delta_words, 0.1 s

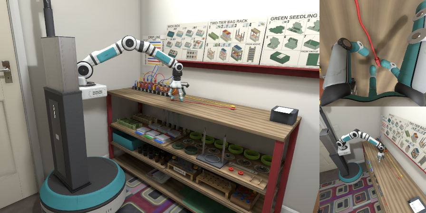R 140 375 1588, 0 100 0, -100 0 4, 40, tips 0 -28 133, 112 -37 129, 17 23 133, -16 23 132, -113 -37 129. Base. Camera 1173, 1 27 96, 100 -2 0

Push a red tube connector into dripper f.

R right 2 down 16 ccw 1 open 1t500500500i500500500m500500500r500500500l500500500 B500500500
